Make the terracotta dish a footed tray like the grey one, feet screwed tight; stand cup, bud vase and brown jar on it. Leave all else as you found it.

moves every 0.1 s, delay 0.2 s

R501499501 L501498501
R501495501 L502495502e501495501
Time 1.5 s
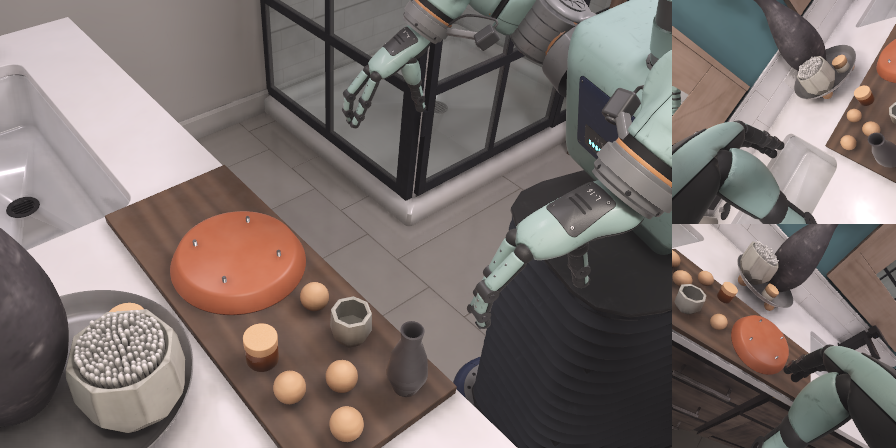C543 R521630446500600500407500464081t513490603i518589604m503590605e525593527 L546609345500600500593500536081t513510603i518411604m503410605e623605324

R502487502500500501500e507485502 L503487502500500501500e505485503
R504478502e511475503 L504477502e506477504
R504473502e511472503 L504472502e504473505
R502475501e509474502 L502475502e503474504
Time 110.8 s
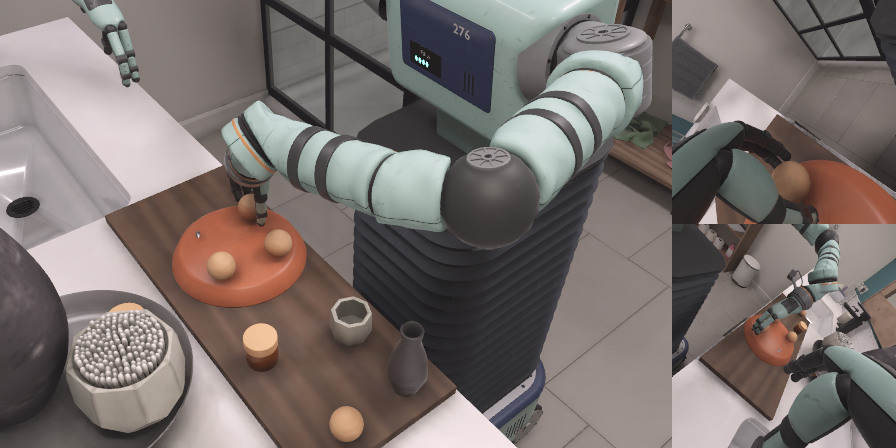C543 R423628474500600500556500417081t513490603i518589604m503590605e447583552 L474662433501600498562498422050t513492605i518430605m504430606e542596370

L501498501501454500500
L500498500500449501500
L499498499500447502500
L499498499500446501500e471484534
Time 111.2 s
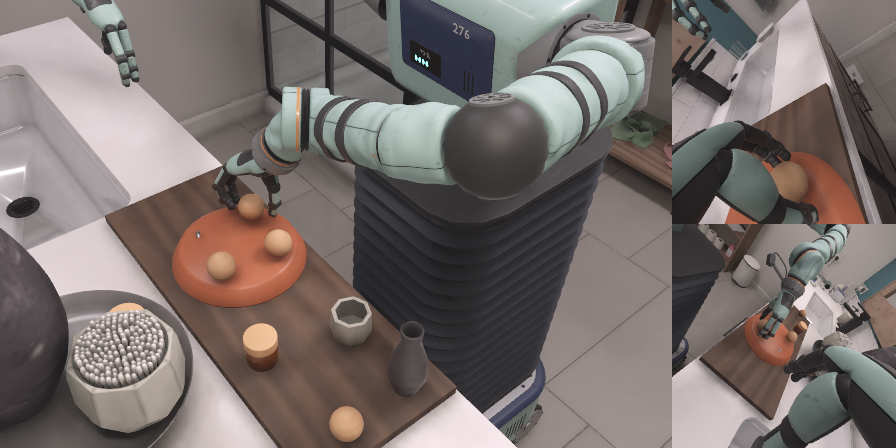C543 R423628474500600500556500417081t513490603i518589604m503590605e447583552 L474662433502600500598498481049t513491605i518430605m504430605e538590375

L500498500499446500500
L500497500499446500500
L501498499499448500500t500498500i500502500m500501500
L502498498499451500500t500488499i500508500m500504500
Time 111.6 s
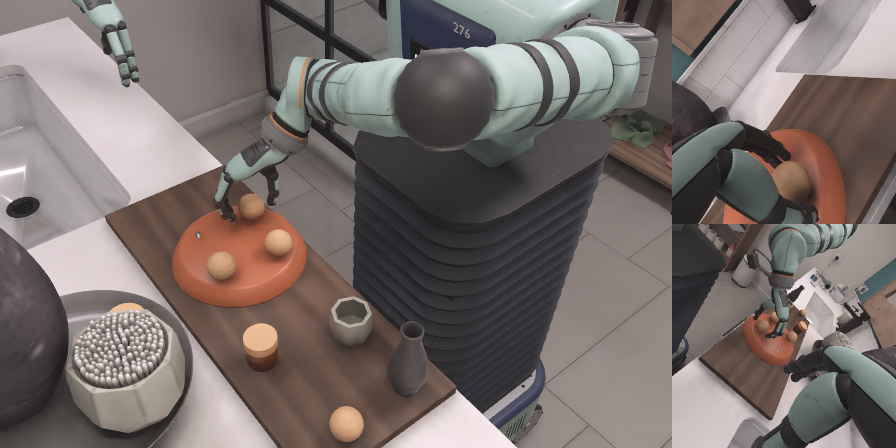C543 R423628474500600500556500417081t513490603i518589604m503590605e447583552 L474661433500600501582499558049t513491605i518430605m504430605e525582392

L502498499499463500500t500497500i500502500m500501500e487486541
L501498500499482500500t500487498i500509499m500506499
Lt500504500i500498500m500501500
hold
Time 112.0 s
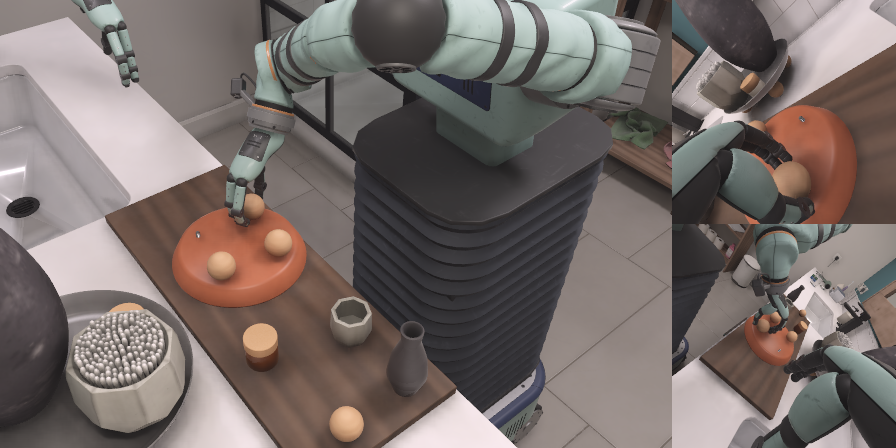C543 R423628474500600500556500417081t513490603i518589604m503590605e447583552 L473661433499600500533500594040t513485604i518434605m504432605e520575407

L502498499t499507500m500498500
Lt500503500
L501498500t500495500i500505500m500505500
L501498499m500505500
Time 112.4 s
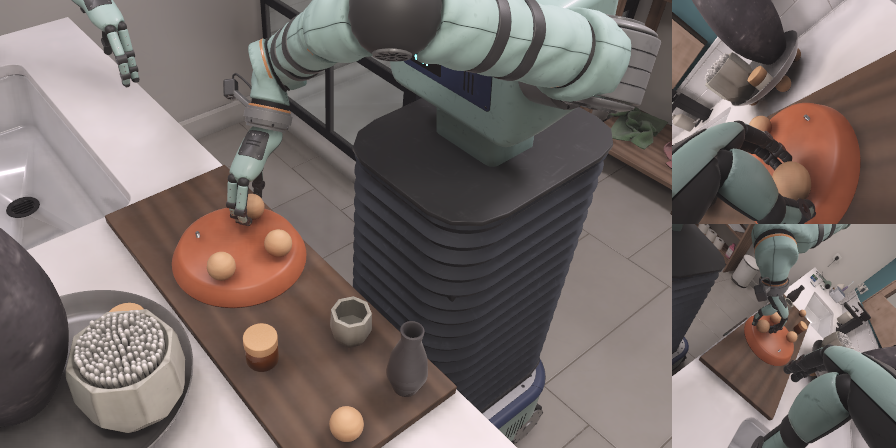C543 R423628473500600500556500417081t513490603i518589604m503590605e447583552 L474661432500600500531501595044t513489604i518433605m504433605e520575407

Li500505500
Lt500499500i500505500m500505500
Lt499500500i500502500m500502500
Lt500491499i500505499
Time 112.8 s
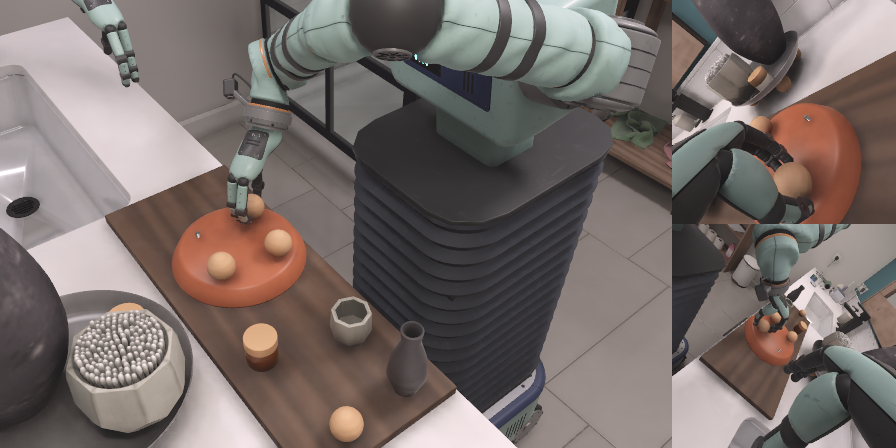C543 R423628474500600500556500417081t513490603i518589604m503590605e447583552 L473661432500600499531501595034t513486605i518439605m504439605e520575407

L502499500500506500500t501481496i499510498m500503499
L502499500500518500500t502473493i499515496m500507498
L502499500500531500500t502474492i499516495m500507497
L502499500501542500500t502472491i499518494m500508497
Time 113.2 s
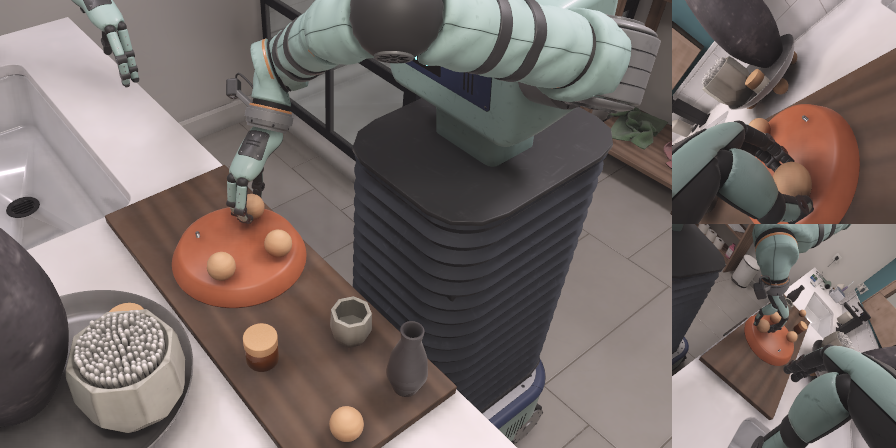C543 R423628474500600500556500417081t513490603i518589604m503590605e447583552 L473661433500600499549501587030t513482604i518440605m503439605e521576404

L502499500501549500500t502471490i499520494m500509497
L502498500500552500500
L502499500500552500500t501473490i500518494
L502499501500552500500t501475492i500517495m501507498
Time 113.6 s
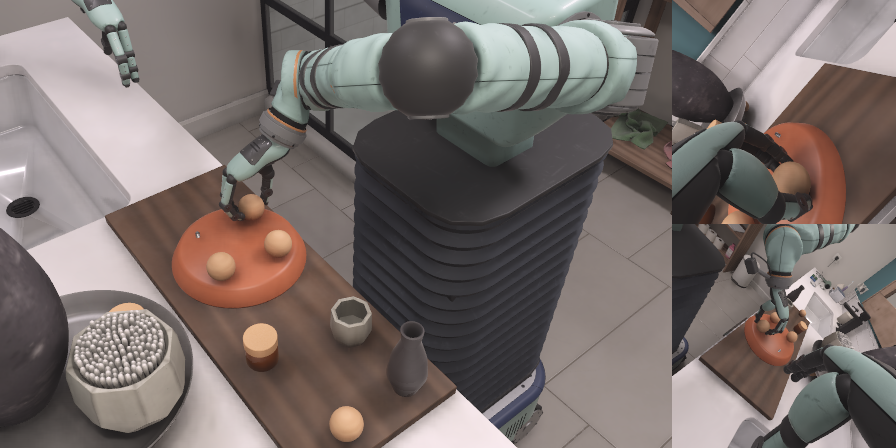C543 R423628473500600500556500417081t513490603i518589604m503590605e447583552 L474661433500600500595500532029t514482604i517440605m503440605e530584385

L502499501500550500500t500478493i500515495m501506498e525511473
L503499500501547500500t501479494i500514496
L503499500501545500500t500481495i500513497m501506499
L502499500501542500500t501481495e506506494
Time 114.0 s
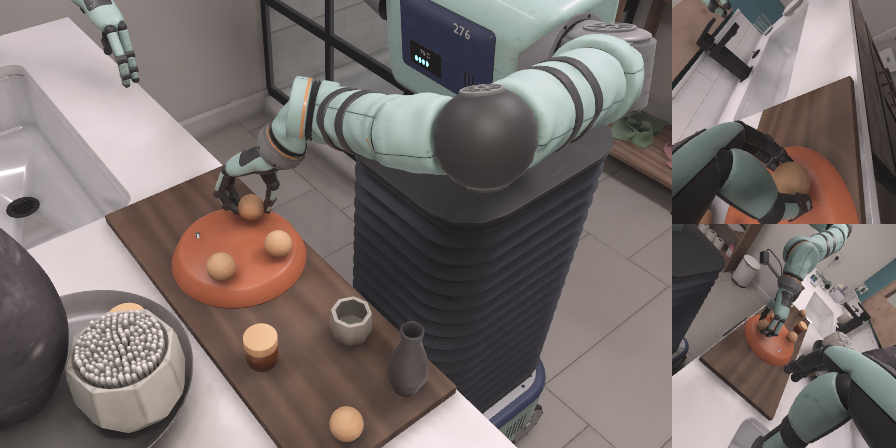C543 R423628474500600500556500417081t513490603i518589604m503590605e447583552 L474661433501600499591499459030t513482604i517440605m503439605e540589373

L501499500501540500500m500507498e503526492
L501499500500543500500m500506498
L502499500500548500500
L502499500501551500500
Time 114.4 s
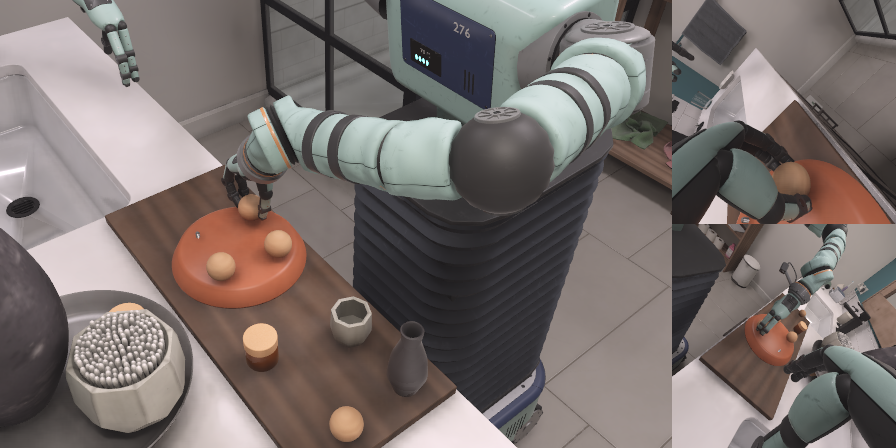C543 R423628474500600500556500417081t513490603i518589604m503590605e447583552 L474661433500600499556499417030t513483604i518440605m503440605e541597370

L502499500501552500500
L502499501500546500500t500490498i500506498m500503499
L502499501500536500500t500501500i500499500m500500501
L502498501500523500500m500499500
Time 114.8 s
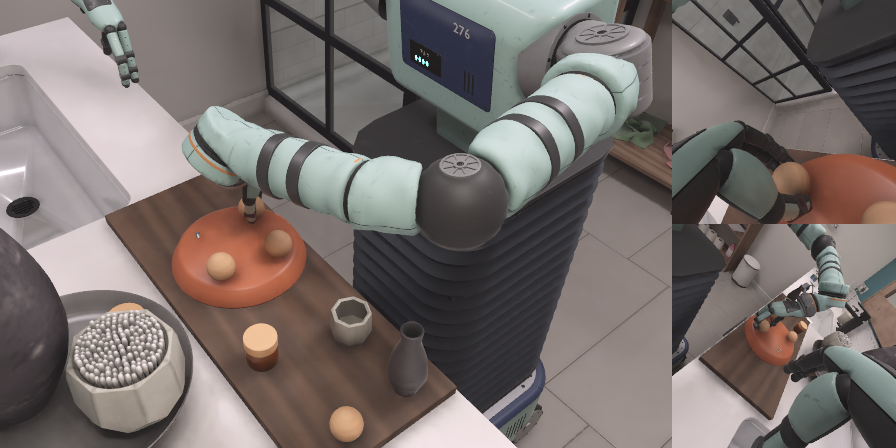C543 R423628473500600500556500417081t513490603i518589604m503590605e447583552 L474661432500600500485500401031t513483604i518440605m503440605e533609377

L502498500499510500500t500501500i500498500m500498500
L502499500499490500500t499501500i500498500m500497500e505507495
L501499501499468500500t499502500i500496500m500496500
L501498500499455500500t499507499i500492500m500492500
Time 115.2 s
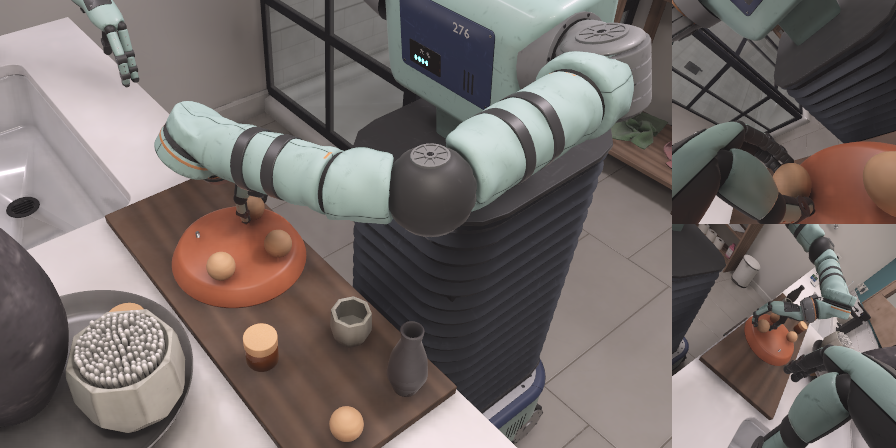C543 R423628474500600500556500417081t513490603i518589604m503590605e447583552 L475661433500600500472500404036t513486605i518438605m503438605e531611379

L501498500500449500500t500506500m500494500
L501499500500447501500t500504500
L501499500500448501500
L501498501500450501500m500499500
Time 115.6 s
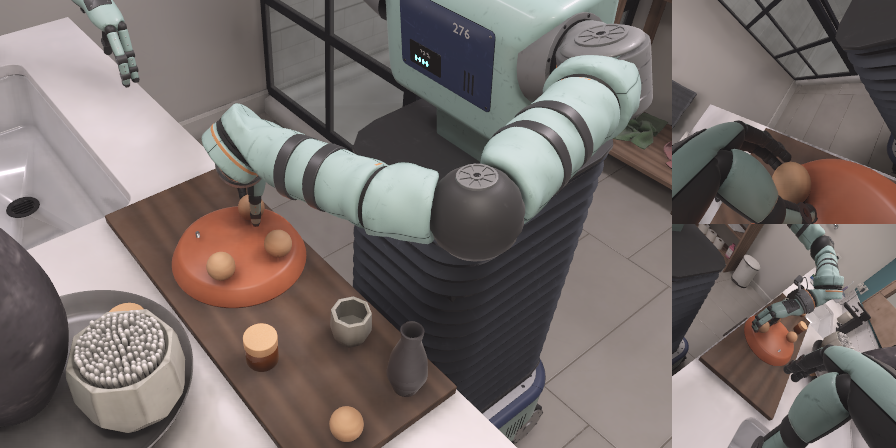C543 R423628473500600500556500417081t513490603i518589604m503590605e447583552 L474662432500600499554499416049t513492604i518431605m503431605e541606370

L501498501501453500500t500499500
L501498501501453500500e492483509
L500498500500449501500
L500497499500446501500
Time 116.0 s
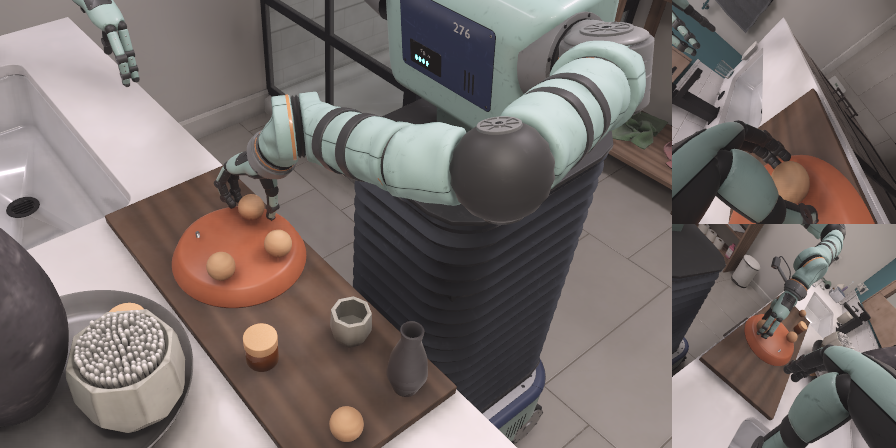C543 R423628474500600500556500417081t513490603i518589604m503590605e447583552 L474662433501600500593499464049t513492604i518430605m503430605e541593371

L500497500500446501500
L499498500499446501500e467481540
L500498499499446501500
L501498499499447500500t500499500
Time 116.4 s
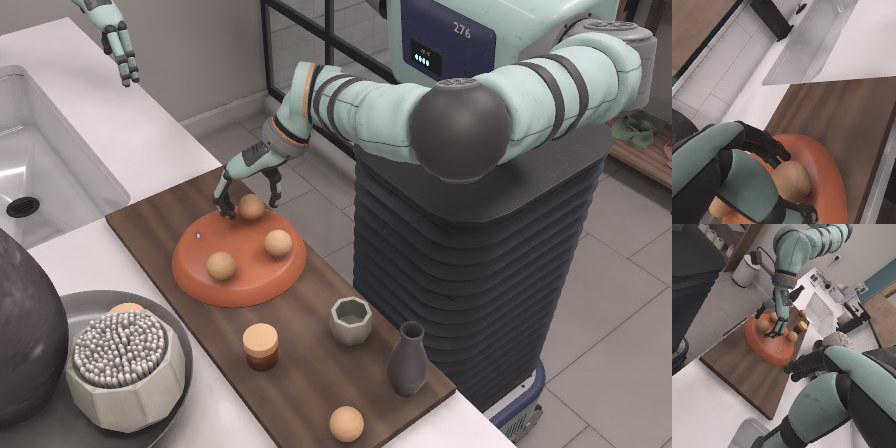C543 R423628474500600500556500417081t513490603i518589604m503590605e447583552 L474661433500600501585499553049t513491604i518430605m503430605e530588383

L501498499499449499500t500492500i500505500m500502500
L502498499499458499500t500498500i500502500e485474551
L502497499499476500500t501492499i500506500m500503500
Lt500502500i500499500m500501500
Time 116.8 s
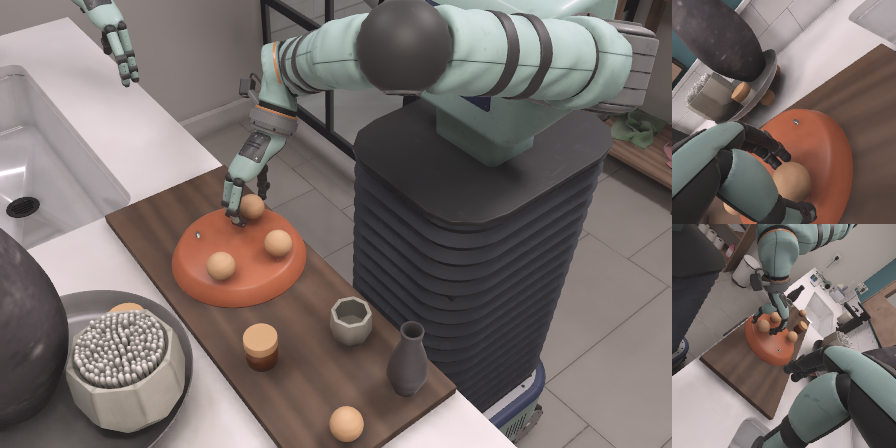C543 R423628474500600500556500417081t513490603i518589604m503590605e447583552 L473661432500600500534500594043t513487604i518433605m503432605e520577404

hold
hold
hold
L501499501t500499500i500501500m500501500
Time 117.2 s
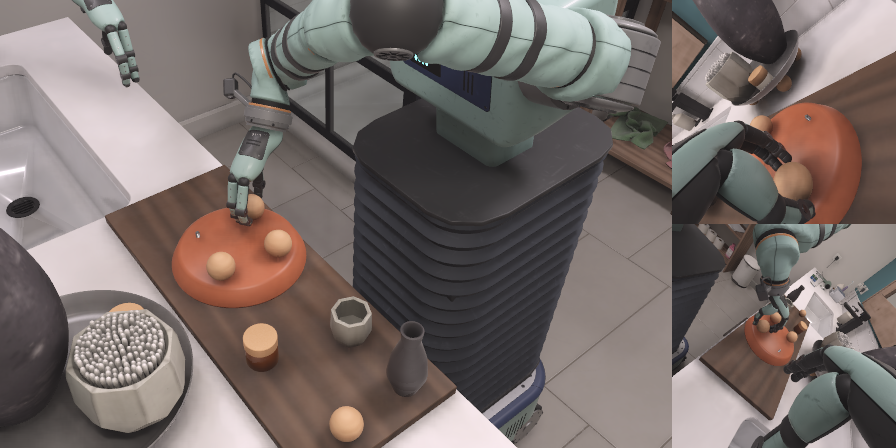C543 R423628473500600500556500417081t513490603i518589604m503590605e447583552 L474661432500600500531500595044t513489604i518433605m503432605e520575407

L501499502t500495500i500505500m500505500
L501499501
L501499500t500495500i500505500m500505500
Lt500496500i500505500m500505500
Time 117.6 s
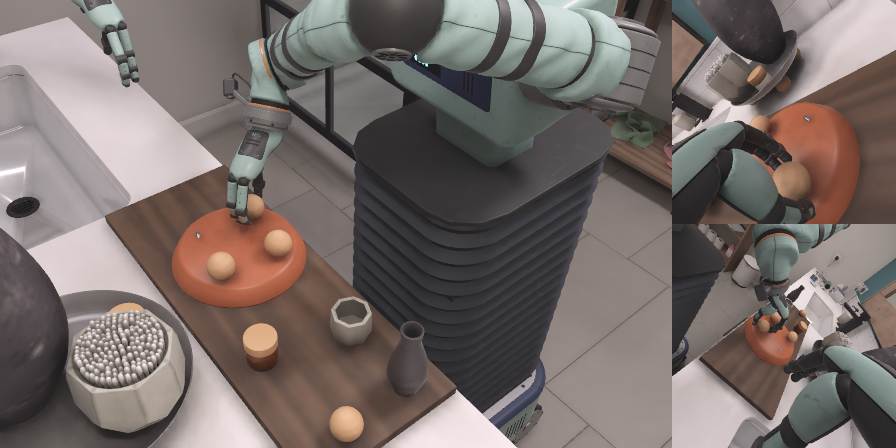C543 R423628474500600500556500417081t513490603i518589604m503590605e447583552 L473661433500600500531500595037t513486604i518436605m503436605e520575407

L501499499500502500500t500496500
L501499500500512500500t500494499m500501500
L502499501500524500500t501480495i500511497m500505498
L502499501500537500500t503469489i499518494m501509497
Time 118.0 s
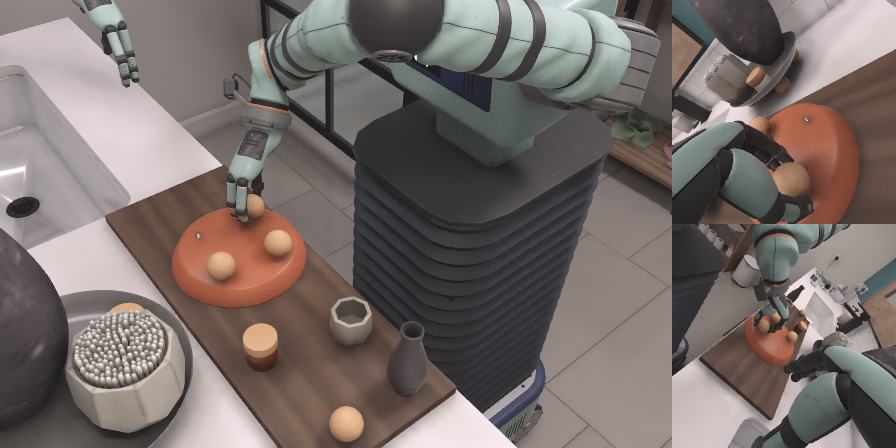C543 R423628474500600500556500417081t513490603i518589604m503590605e447583552 L473661433500600500539500592033t513484605i518439605m503439605e520576405

L502499500500547500500t503467487i499521493m501511496
L502499500501550500500t503467487i499522493m501513496
L502499500501551500500
L503499500500551500500t502469488i499521493m500512496e529521459
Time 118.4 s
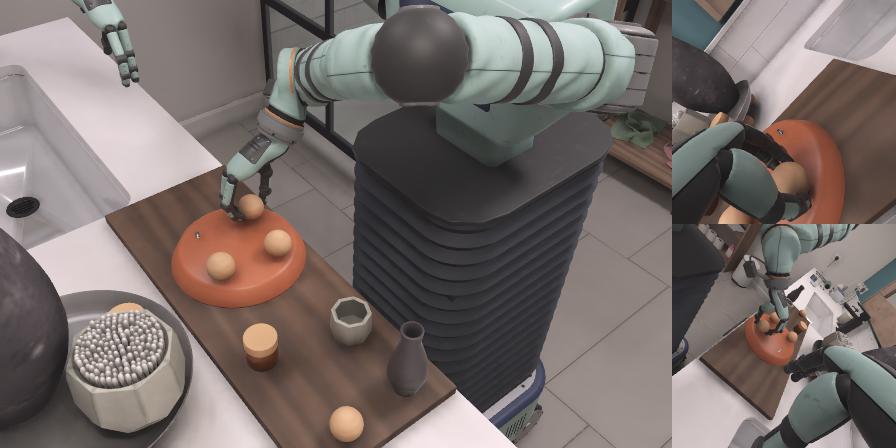C543 R423628474500600500556500417081t513490603i518589604m503590605e447583552 L473661433500600500587500550029t513481604i518440605m503439605e528583387

L503499500500551500500t502472490i499518495m500510497
L502499500501549500500t501477493i499515496m501508498
L503499500501546500500t501482495i500512497m501507498
L502499500501544500500t500484496i500510498m501506499
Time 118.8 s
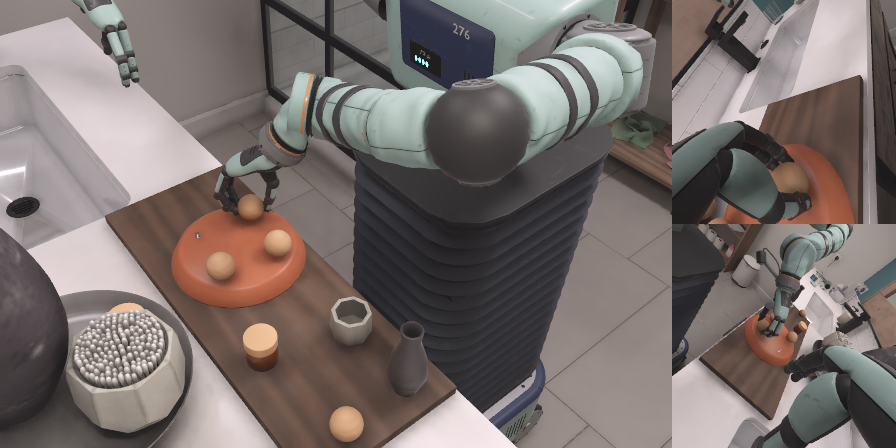C543 R423628474500600500556500417081t513490603i518589604m503590605e447583552 L474661433501600499597499475029t513481604i518440605m503439605e539589373

L501499500500541500500t501486497i500509498e503515494
L501499500500540500500i499509498
L501499500501544499500t501482495i499510497
L502499500501549499500t501479494i499512497m500507498
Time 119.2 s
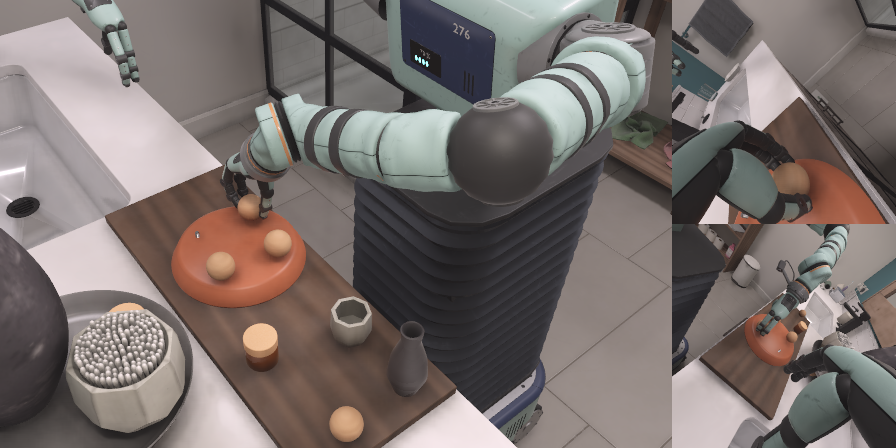C543 R423628474500600500556500417081t513490603i518589604m503590605e447583552 L474661433500600498556498417030t513483604i518440605m503440605e541595371

L502499501501552500500t501477494i499513497
L502499501501550500500t500483496i499510498m500506498
L502499501501541500500t500495499i500503499m500502499
L502499502500530500500t500501500i500499500m500499500
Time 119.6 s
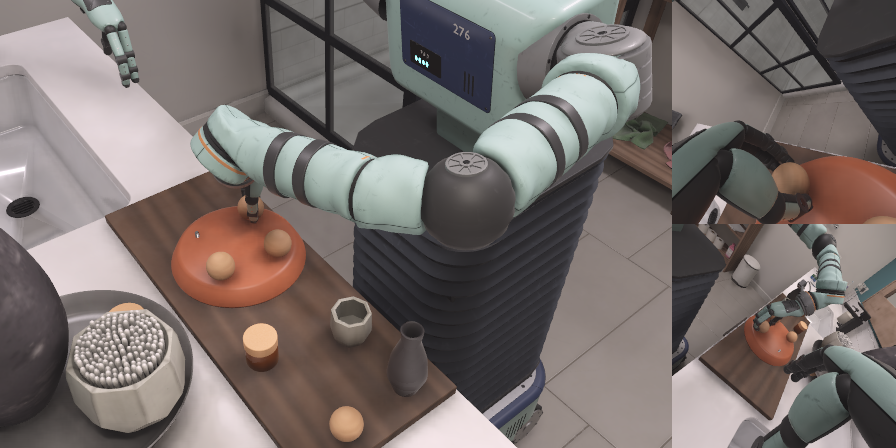C543 R423628473500600500556500417081t513490603i518589604m503590605e447583552 L474662433499600500493500400030t513483604i517440605m503440605e534609376

L502499502499516499500t500501500i500498500m501498500
L501498501499501499500t499501500i500497500m501497500e497505504
L501498501500479500500t499501500i500497500m500497500e511507489
L502499501500460500500t499505499i500494500m500493500
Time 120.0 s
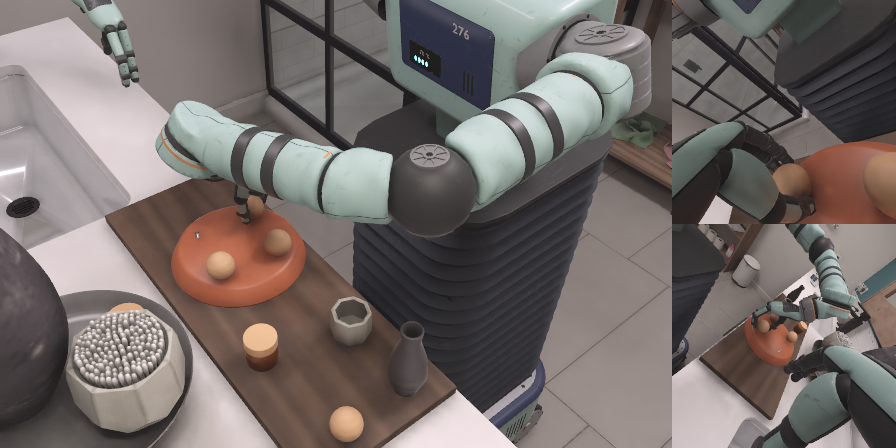C543 R423628474500600500556500417081t513490603i518589604m503590605e447583552 L474661433500600500468500405035t514486605i518439605m503438605e529611381

L502498500500451500500t499506499i500493500m500493500
L501499500500448500500t499505500
L500499500500447501500t499502500
L501498501500449501500i500498500
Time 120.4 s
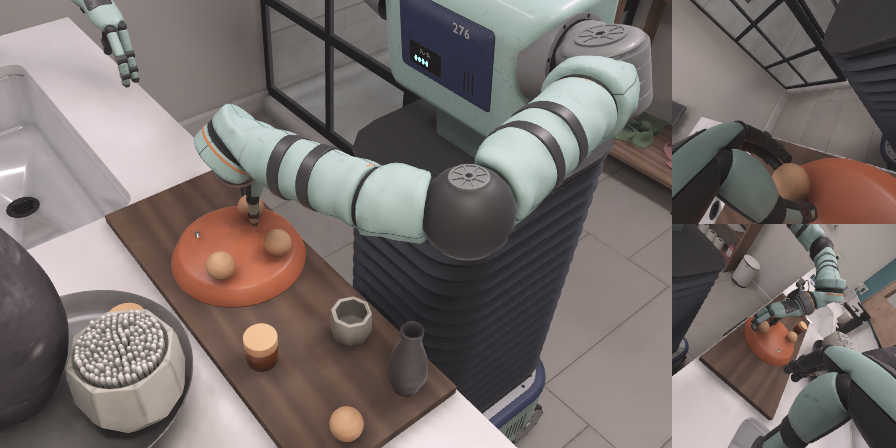C543 R423628473500600500556500417081t513490603i518589604m503590605e447583552 L474662433500600499545498411049t513492604i518431605m503431605e540608371

L502498501501452500500
L501498501501453500500e495476507
L500498500500451501500
L500498499500448501500
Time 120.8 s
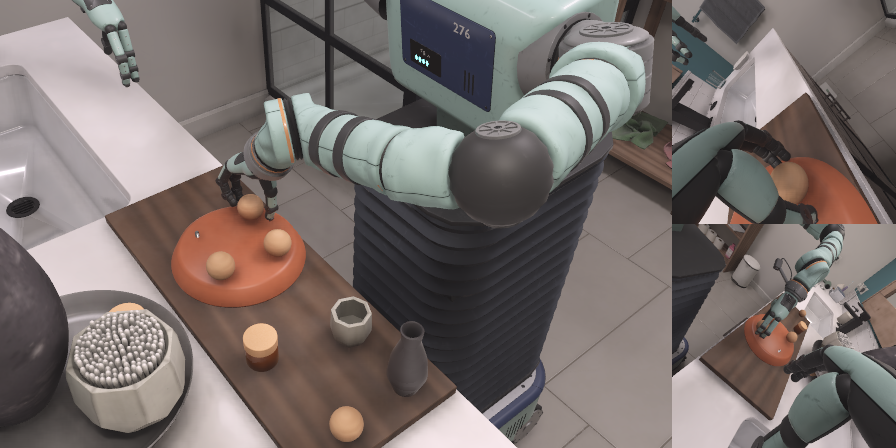C543 R423628474500600500556500417081t513490603i518589604m503590605e447583552 L474662433501600499590499456049t513492604i518430605m503430605e541594371

L499497499500446501500
L499497500500446501500e469482536
L500498500499446501500
L500498499499446500500t500498500i500502500m500501500
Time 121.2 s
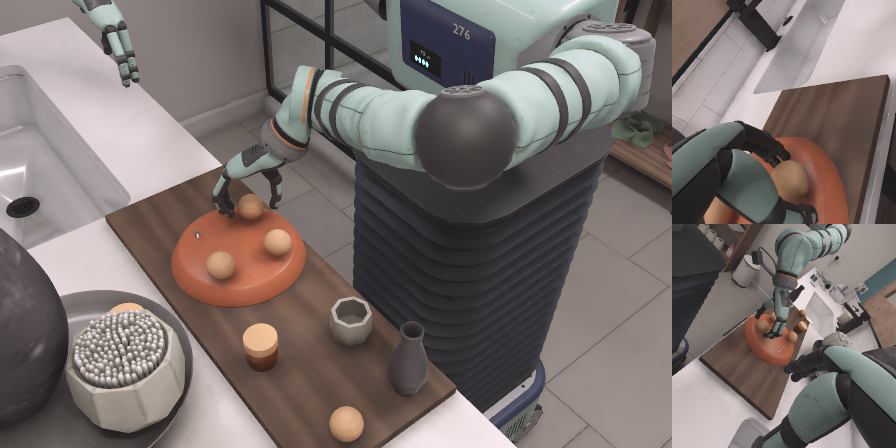C543 R423628473500600500556500417081t513490603i518589604m503590605e447583552 L474661433500600501590499543049t513492604i518430605m503430605e531588381

L501498499499448500500t500495500i500503500
Re499501498 L502498499499451499500t500499500i500501500e481476553
L502498499499466499500t500495500i500503500m500502500e489477545
L501497500499486500500t500500501i500501500
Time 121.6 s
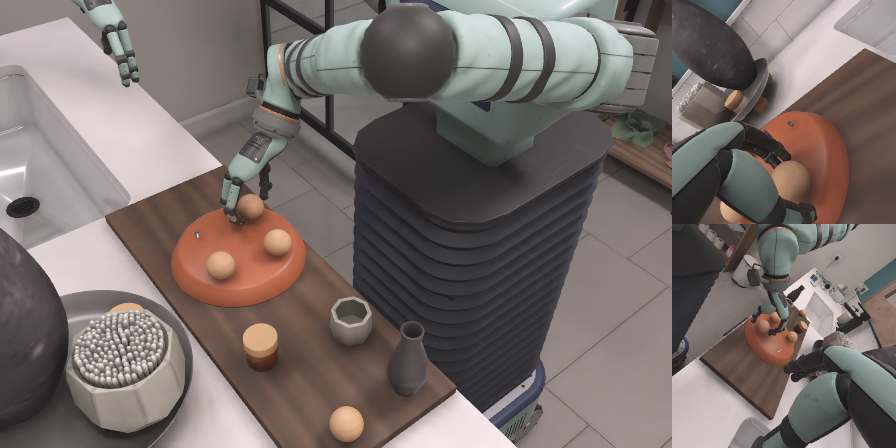C543 R423628474500600500556500417081t513490603i518589604m503590605e447583552 L473662433500600501537500593045t513489604i518432605m504431605e521578402

Lm500501500
Lt500501500
hold
hold
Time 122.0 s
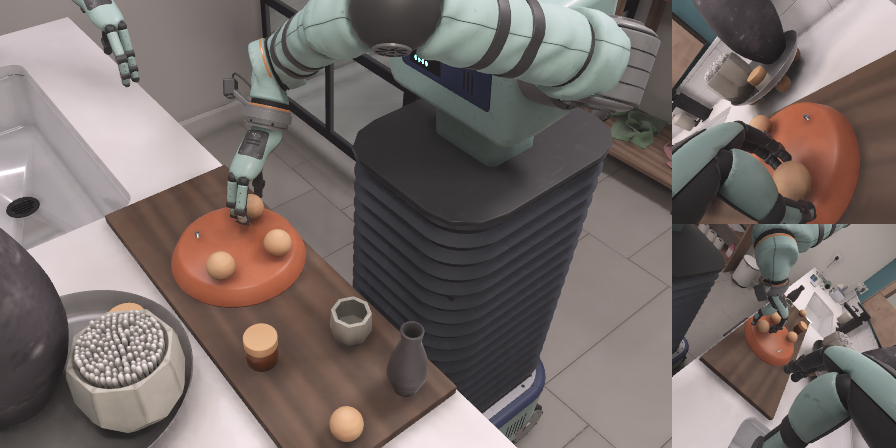C543 R423628474500600500556500417081t513490603i518589604m503590605e447583552 L473661433500600500531500595044t513489605i518433605m504432605e520575408

L501499500t500496500i500504500m500504500
L500499500t500495500i500505500m500505500
Lt500495500
Lt500496500i500504500m500505500
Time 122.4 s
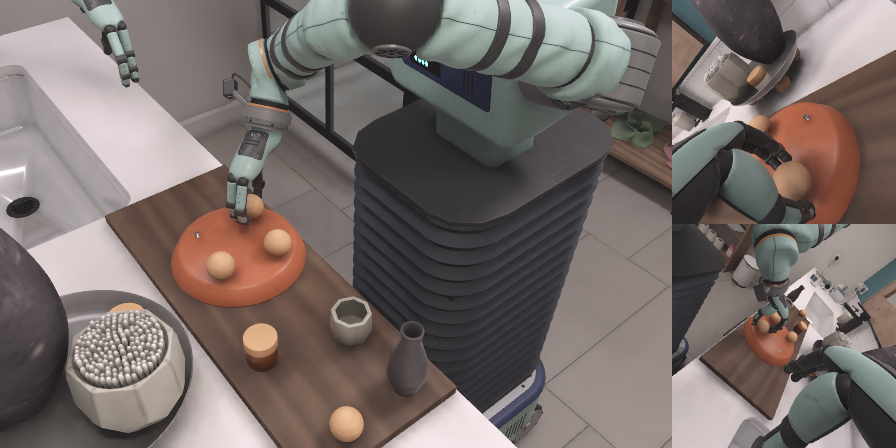C543 R423628474500600500556500417081t513490603i518589604m503590605e447583552 L473661433500600500531500595038t513486604i518436605m504435605e520575408

Lt500501500i500504500m500505500
L502499500500502500500t500501500i500502500m500502500
L502499500500512500500t501487498i500506499m500502499
L502499501500524500500t502473493i500515496m500507498
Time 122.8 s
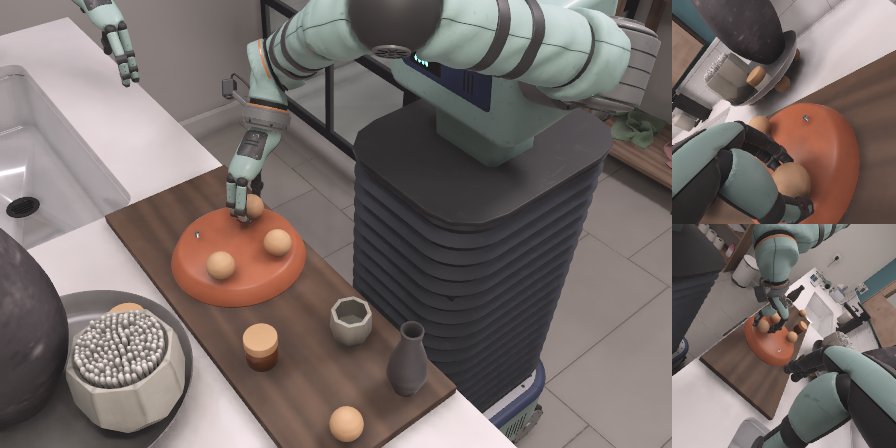C543 R423628474500600500556500417081t513490603i518589604m503590605e447583552 L473661433500600500535500594034t513486605i518439605m504439605e520575408

L502499501500537500500t503466487i499521493m500511496
L502499501500547500500t503468488
L502499500501550500500t503467487i499524492m501513496
L502499500501551500500t503469488
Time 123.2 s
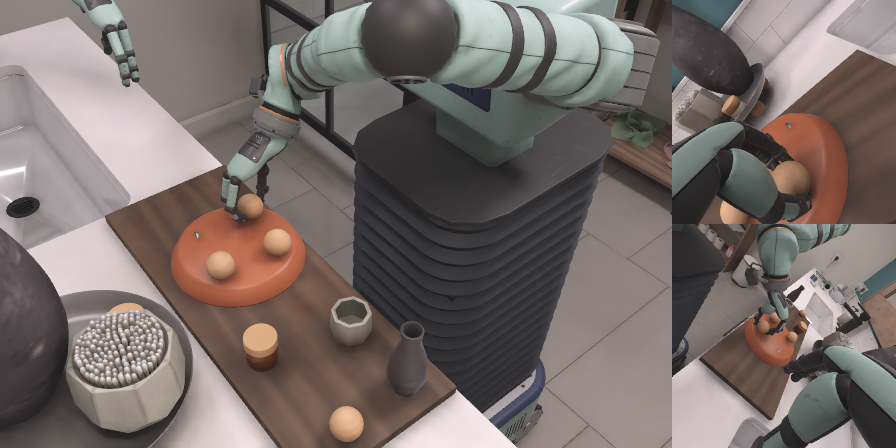C543 R423628474500600500556500417081t513490603i518589604m503590605e447583552 L473662433500600500582500557030t513481604i517439605m503439605e525579394

L503499500500551500500t502471490i500521494m501511497
L503499500500551500500t501475492i500518495m501510497
L503499500501549500500t500479494i500515496m500507498e522505479
L503500500501546500500t500484496i500512498m500506499
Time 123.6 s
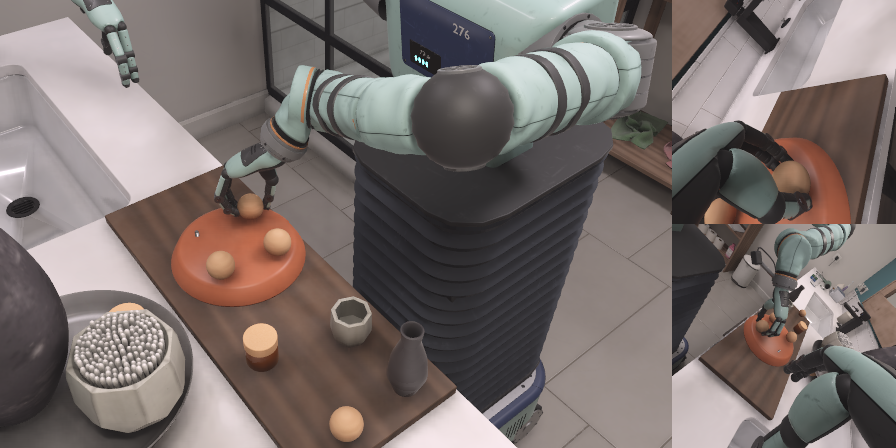C543 R423628473500600500556500417081t513490603i518589604m503590605e447583552 L474662433500600499600499493030t513482604i518439605m503440605e537588376

L503500500500543500500t500486497i499510498m500505499e507498495
L502499499500540500500t500487497i499511498m501506499e504519492
L501499499501540500500t501486497i499512497m501507498
L502499499501545499500t501482496i500514497m501508498
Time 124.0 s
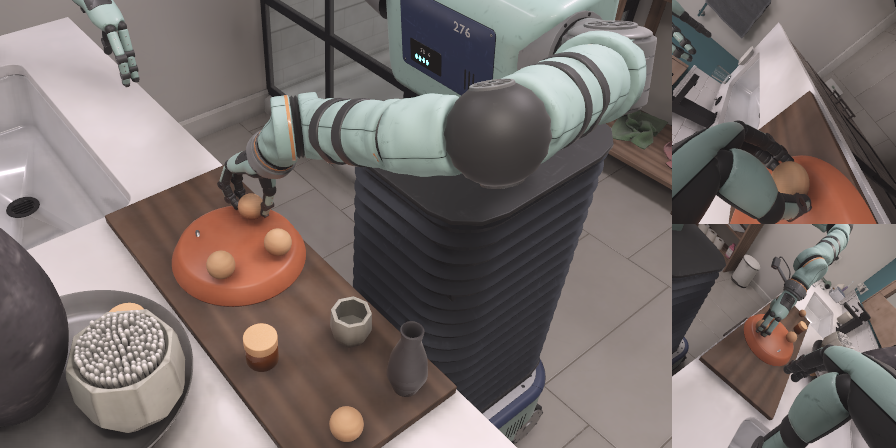C543 R423628474500600500556500417081t513490603i518589604m503590605e447582552 L474662433500600499569499428031t513482604i518439605m503439605e541590372

L503499499501550499500t501479494i500515496
L503499500501551500500t501478494
L502499500500549500500t501484496i499511497m500506498
L502499500500541500500t500495499i499503499m500502499
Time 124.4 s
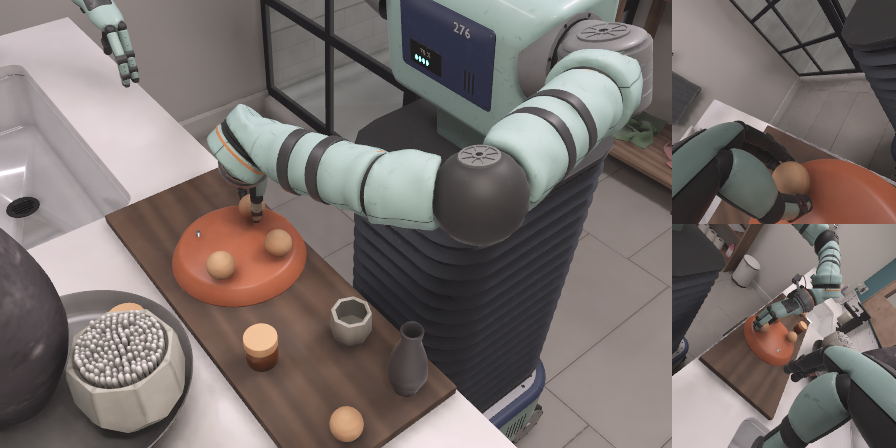C543 R423628473500600500556500417081t513490603i518589604m503590605e447582552 L475662433500600500511500401030t513483605i519440605m503440605e537607373

L502499501500530500500t500501500i500499500m500499500
L501499501499516500500t500501500i500498500m500498500
L501499500499501500500t500501500i500497500m500497500e497505503
L501498500500479500500t500501500i500497500m500497500e511507488
